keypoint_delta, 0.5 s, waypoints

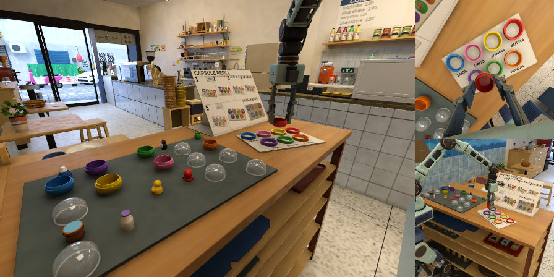R 265 167 673, 0 100 0, 100 0 10, 51. Base. Camera 272, 0 35 94, 100 -1 0

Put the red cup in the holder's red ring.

R609504616507499527494499478 B500500500
